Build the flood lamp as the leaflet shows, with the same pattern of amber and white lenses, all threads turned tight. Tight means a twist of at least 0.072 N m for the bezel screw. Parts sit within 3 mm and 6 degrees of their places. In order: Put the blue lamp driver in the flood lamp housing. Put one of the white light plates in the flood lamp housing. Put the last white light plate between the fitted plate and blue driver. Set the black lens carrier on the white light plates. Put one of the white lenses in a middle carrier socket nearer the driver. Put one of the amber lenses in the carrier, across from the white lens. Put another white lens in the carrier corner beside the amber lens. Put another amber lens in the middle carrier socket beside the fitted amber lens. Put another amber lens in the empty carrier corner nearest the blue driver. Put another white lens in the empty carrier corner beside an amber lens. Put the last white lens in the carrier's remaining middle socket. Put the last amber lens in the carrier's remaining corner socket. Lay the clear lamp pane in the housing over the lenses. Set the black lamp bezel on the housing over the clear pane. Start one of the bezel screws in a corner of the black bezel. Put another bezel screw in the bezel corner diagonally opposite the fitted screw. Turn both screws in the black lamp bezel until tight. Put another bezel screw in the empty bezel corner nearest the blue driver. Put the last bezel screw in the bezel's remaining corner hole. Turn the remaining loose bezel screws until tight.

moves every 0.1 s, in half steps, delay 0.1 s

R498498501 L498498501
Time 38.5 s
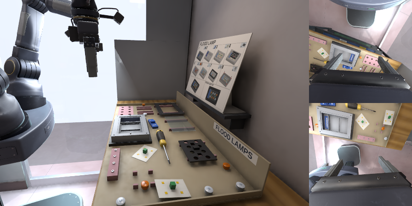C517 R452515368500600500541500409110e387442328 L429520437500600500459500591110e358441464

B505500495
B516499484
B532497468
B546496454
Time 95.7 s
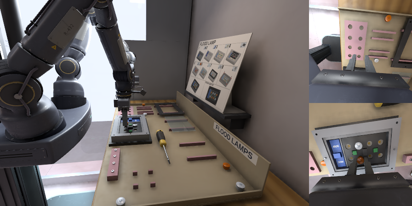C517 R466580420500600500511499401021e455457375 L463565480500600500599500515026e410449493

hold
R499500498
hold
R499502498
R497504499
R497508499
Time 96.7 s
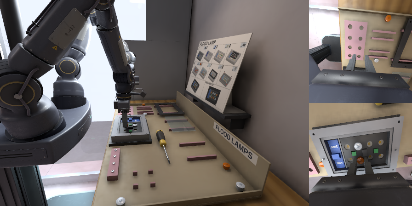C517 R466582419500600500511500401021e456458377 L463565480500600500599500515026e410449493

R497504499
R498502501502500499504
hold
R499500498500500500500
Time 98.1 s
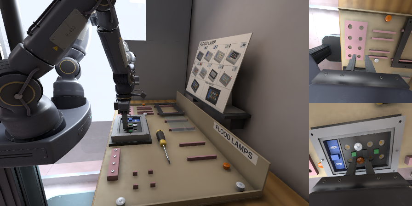C517 R466581420500600500511500401025e455457375 L463565480500600500599500515026e410449493

R508448447500476500500
R512466419500462500500
R513490400500452500500
R513504395500448500500
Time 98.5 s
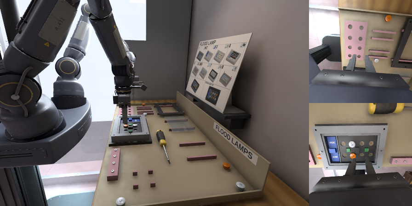C517 R468573405500600500535500406032e453452359 L463565480500600500599500515026e410449493

R515508390500448500500
R515510394500448500500
R514510393500448500500e489506416
R514508393498448501500e484508418
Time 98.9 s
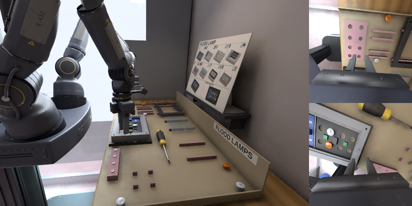C517 R471575385500600501563500423032e450452341 L463565480500600500599500515026e410449493

R516508392498448501500
R517510394499448498500
R515510394499448498500
R515508394499446498500
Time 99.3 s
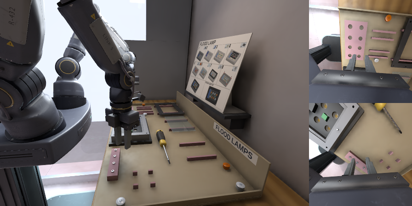C517 R474577363500600501587500451032e445454327 L463565480500600500599500515026e410449493

R515508394500448500500
R516508392498448501500
R515510394498448501500
R514510403499450498500
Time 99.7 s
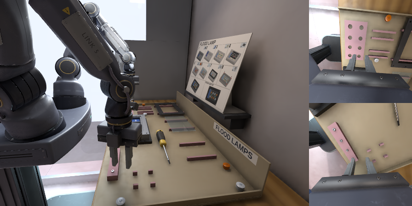C517 R477579341500600500599500486032e439456316 L463564480500600500599500515026e410449493

R512512413499456498500
R509514433499466498500
R505516459500478500500
R501510482
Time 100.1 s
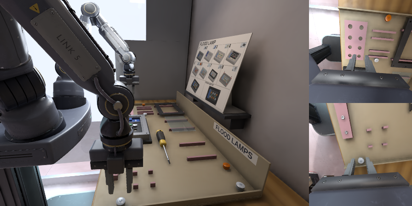C517 R479582325500600501599500513032e437459310 L463564480500600500599500515026e410449493

hold
hold
hold
hold
hold
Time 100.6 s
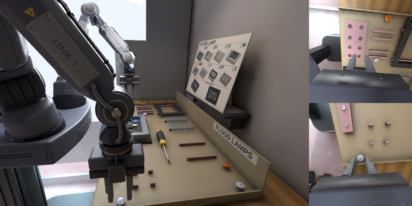C517 R479583324500600501599500516032e437459310 L463564480500600500599500515026e410449493

R497498503
hold
hold
R498500501
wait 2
R498504501
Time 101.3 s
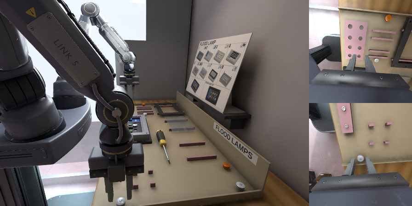C517 R479583324500600501599500516032e437459310 L463564480500600500599500515026e410449493

R498508501
R498514501
R500518500
R501516502
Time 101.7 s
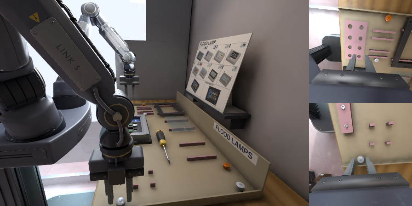C517 R479586324500600501599500516032e439461309 L463564480500600500599500515026e410449493

R498512501
R498506501
hold
hold
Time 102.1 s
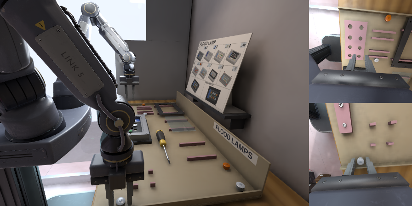C517 R479588324500600501599500516032e441462309 L463564480500600500599500515026e410449493

R498498501498500501486
hold
hold
hold
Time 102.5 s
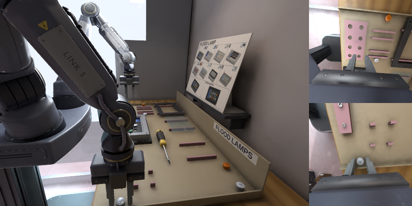C517 R479587324500600500599500516028e441462309 L463564480500600500599500515026e410449493

hold
hold
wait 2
R497482499
R498464501
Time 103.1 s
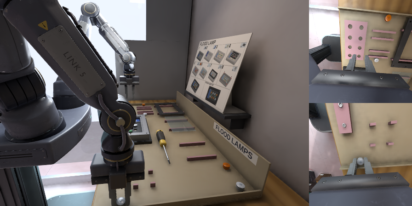C517 R479587324500600500599500516021e441462309 L463565480500600500599500515026e410449493

R497442510
R495432524
R490436556500498500500
R484456589
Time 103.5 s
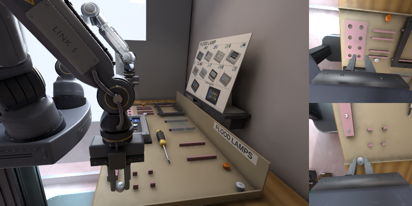C517 R479574329500600500599500516021e433454314 L463564480500600500599500515026e410449493

R482480609500498500500
R479494612500498500500
R480500614502496499500e540506523
R480502614
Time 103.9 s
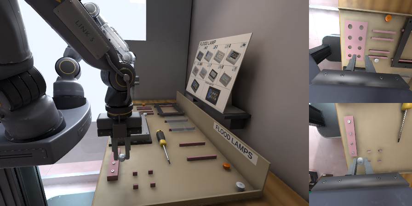C517 R475572352500600500598500518021e437453320 L463565480500600500599500515026e410449493

R482502613
R480502614500498500500
R481500612
R480500614500496500500
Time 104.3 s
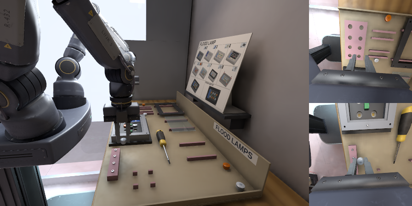C517 R472572376500600499598500519021e449455330 L463565480500600500599500515026e410449493

R480500614
R480502614
R482502613503498501500
R481500612
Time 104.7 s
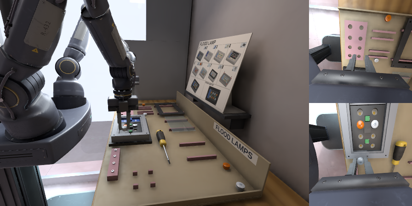C517 R469573399500600499598500521021e459458346 L463565480500600500599500515026e410449493

R480500614502498499500e535528585
R481504612500498500500
R483514596500498500500
R486522577
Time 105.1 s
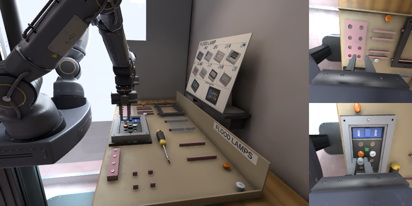C517 R465574422500600499597501523021e466464363 L463565480500600500599500515026e410449493

R492530544502498499500
R497530519
R498520501
R499506498
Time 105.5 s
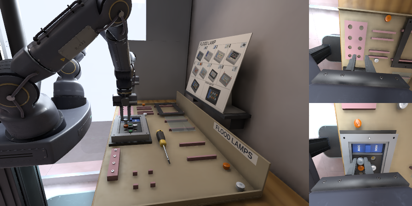C517 R465580428500600500597500523021e468468371 L463565480500600500599500515026e410449493

hold
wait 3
R498500496
hold
hold
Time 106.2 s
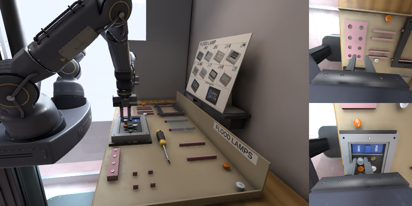C517 R465580428500600500597500523021e468468371 L463565480500600500599500515026e410449493

R499498498
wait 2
R499502498
R499506498
R499510498
R499510498
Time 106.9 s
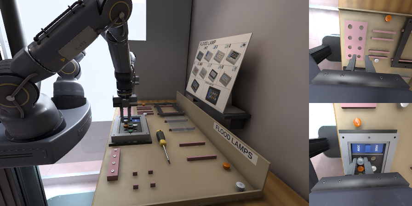C517 R465581428500600500597500523021e468469371 L463565480500600500599500515026e410449493

R499508498
R499506498
R497504499
R497502499500500500504
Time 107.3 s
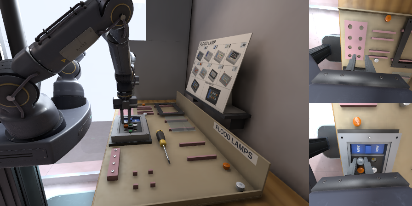C517 R465583428500600500597500523021e469470372 L463565480500600500599500515026e410449493

hold
R499500498
hold
hold
